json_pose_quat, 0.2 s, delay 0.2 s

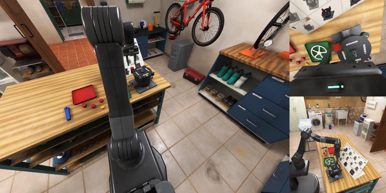R 594 -184 199, 0 0 -100, -3 -100 0, 44. Base. Camera -95 -29 586, 62 -24 -74, -36 -93 0
{"arm": {"position": [0.594, -0.184, 0.199], "rotation": [0.001, -1.000, 0.014, -0.002], "gripper": 0.044}, "base": [0.000, 0.000, 0.000]}

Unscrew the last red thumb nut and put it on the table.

{"arm": {"position": [0.593, -0.184, 0.159], "rotation": [0.001, -1.000, 0.013, -0.002]}}
